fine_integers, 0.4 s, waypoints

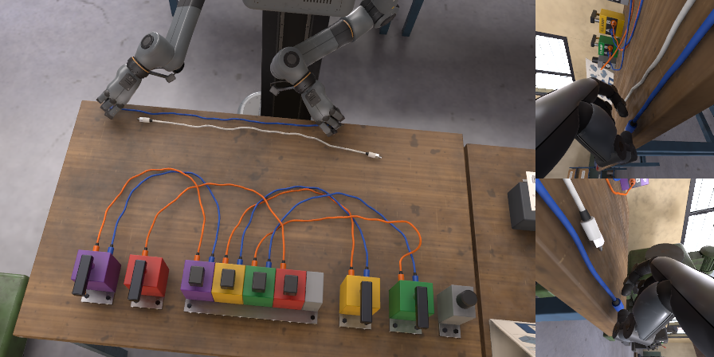R 311 -506 17, 5 -68 -73, 96 -17 23, 11, tips 17 27 108, 26 65 109, 6 44 75, -13 40 66. L 297 141 16, -4 69 -72, -93 -28 -22, 11, tips 17 -27 108, 26 -65 109, 6 -44 75, -13 -40 67. Base. Camera 1062 -5 1234, -43 -2 -90, -10 100 2
31123,-50621,1661,19465,14997,-5330,1057,1718,2716,10783,2557,6482,10940,560,4364,7461,-1312,4027,6629,29723,14113,1609,-20455,13837,5963,1127,1730,-2678,10805,2561,-6517,10929,560,-4393,7469,-1311,-4029,6669,0,0,0

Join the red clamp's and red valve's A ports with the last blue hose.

31175,-50584,235,19470,15009,-5302,342,1711,3058,10759,2427,5568,10894,560,4391,7404,-1337,4089,6569,29742,14181,247,-20499,13917,5999,482,1721,-3019,10772,2437,-5768,10925,560,-4395,7480,-1313,-4028,6680,-17,0,2
